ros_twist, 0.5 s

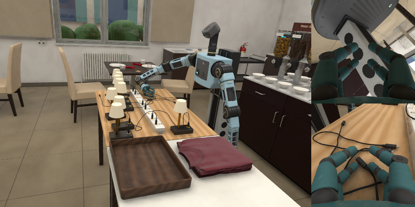R 430 -274 829, -36 87 -33, 93 38 0, 21, tips 19 -18 131, 19 18 132, -19 18 131, -19 -18 132. L -26 223 473, -10 -77 -63, 66 -53 53, 17, tips 19 17 131, 19 -17 131, -19 -16 131, -19 17 131. Base. Camera 966 1540 1465, -29 -89 -36, -96 28 7

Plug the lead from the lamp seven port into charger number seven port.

right_twist: {linear: {x: -0.001, y: 0.001, z: 0.001}, angular: {x: 0.00, y: 0.00, z: 0.13}}
right_gripper: {position: 0.021}
right_thumb: {thumb_x: 0.000, thumb_y: 0.000, thumb_z: 0.000}
right_index: {index_x: 0.000, index_y: 0.000, index_z: 0.000}
right_middle: {middle_x: 0.000, middle_y: 0.000, middle_z: 0.000}
right_ring: {ring_x: 0.000, ring_y: 0.000, ring_z: 0.000}
left_twist: {linear: {x: 0.000, y: 0.000, z: 0.000}, angular: {x: 0.00, y: 0.00, z: 0.00}}
left_gripper: {position: 0.018}
left_thumb: {thumb_x: 0.000, thumb_y: 0.000, thumb_z: 0.000}
left_index: {index_x: 0.000, index_y: 0.000, index_z: 0.000}
left_middle: {middle_x: 0.000, middle_y: 0.000, middle_z: 0.000}
left_ring: {ring_x: 0.000, ring_y: 0.000, ring_z: 0.000}
cmd_vel: {linear: {x: 0.000, y: 0.000}, angular: {z: 0.000}}
